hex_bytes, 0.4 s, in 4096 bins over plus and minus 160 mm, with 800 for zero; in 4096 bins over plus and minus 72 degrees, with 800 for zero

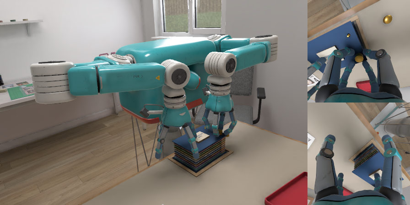R 41 359 579, 0 100 0, 78 0 62, 126, tips 0 -73 123, 72 0 123, 0 73 123, -72 0 123. L 182 359 652, 0 100 -1, 49 0 87, 32, tips 0 23 124, 22 0 123, 0 -22 123, -22 0 123. Base. Camera 1308, -3 36 93, 100 8 0

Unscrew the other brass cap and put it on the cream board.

80080080080080080000D8008008008008008008008008008008008008058007FC8018028D6C308007E58067E3800804800814806811800807800800800
